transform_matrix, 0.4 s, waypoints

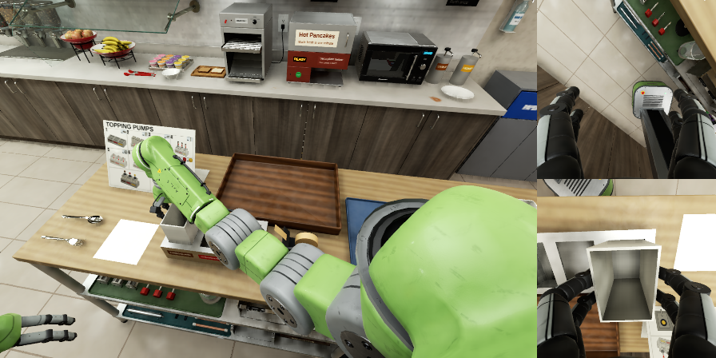R 646 -74 176, -1 0 -100, 69 73 0, 74, tips 18 -46 147, 18 44 146, -18 44 146, -18 -46 146. L 470 318 189, 0 0 -100, 0 -100 0, 126, tips 18 74 147, 18 -74 147, -18 -74 147, -18 74 147. Base. Head -35 45. Camera 102 -45 804, 58 -41 -71, -57 -82 0
right matrix: -0.728 0.685 -0.006 0.646 0.685 0.728 0.005 -0.074 0.008 -0.001 -1.000 0.176; gripper: 0.074; thumb: 0.018 -0.046 0.147; index: 0.018 0.044 0.146; middle: -0.018 0.044 0.146; ring: -0.018 -0.046 0.146
left matrix: 1.000 -0.001 0.000 0.470 -0.001 -1.000 0.002 0.318 0.000 -0.002 -1.000 0.189; gripper: 0.126; thumb: 0.018 0.074 0.147; index: 0.018 -0.074 0.147; middle: -0.018 -0.074 0.147; ring: -0.018 0.074 0.147
base: 0.000 0.000 0.000
head: -0.611 0.785

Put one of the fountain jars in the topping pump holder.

right matrix: -0.728 0.686 -0.003 0.646 0.686 0.728 0.005 -0.074 0.006 0.002 -1.000 0.137; gripper: 0.059; thumb: 0.018 -0.027 0.145; index: 0.018 0.012 0.140; middle: -0.018 0.011 0.140; ring: -0.018 -0.009 0.139
left matrix: 1.000 -0.001 -0.001 0.470 -0.001 -1.000 0.003 0.318 -0.001 -0.003 -1.000 0.189
